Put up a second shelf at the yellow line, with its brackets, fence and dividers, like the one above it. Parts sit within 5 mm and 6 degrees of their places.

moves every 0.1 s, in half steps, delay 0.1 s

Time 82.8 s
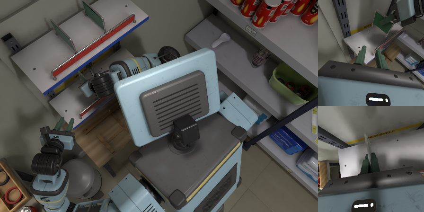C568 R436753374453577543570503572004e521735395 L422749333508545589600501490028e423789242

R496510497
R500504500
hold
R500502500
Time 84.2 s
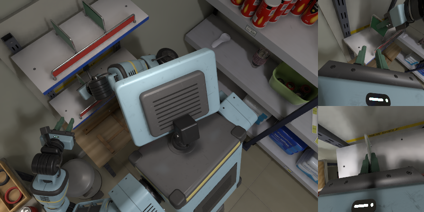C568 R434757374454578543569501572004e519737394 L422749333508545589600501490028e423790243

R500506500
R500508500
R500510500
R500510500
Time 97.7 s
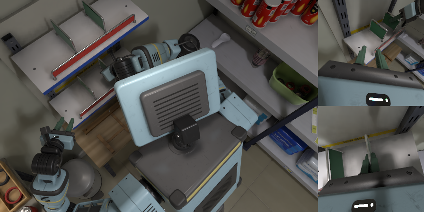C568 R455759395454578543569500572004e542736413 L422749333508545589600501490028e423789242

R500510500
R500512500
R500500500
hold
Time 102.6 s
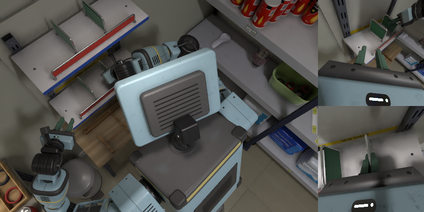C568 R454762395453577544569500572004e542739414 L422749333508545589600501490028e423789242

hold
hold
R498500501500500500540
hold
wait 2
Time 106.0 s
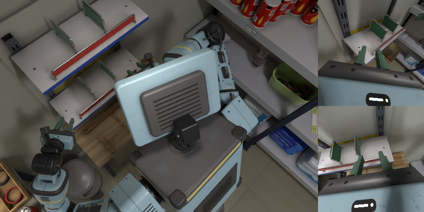C568 R485743389441557557569499572044e565720419 L422749333508545589600501490028e423789242

hold
hold
hold
hold
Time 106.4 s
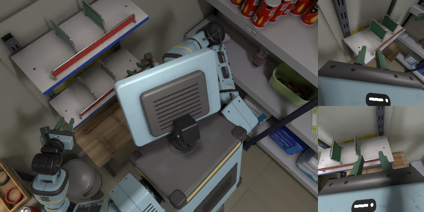C568 R485743389441557557569499572044e565720419 L422749333508545589600501490028e423789242

done
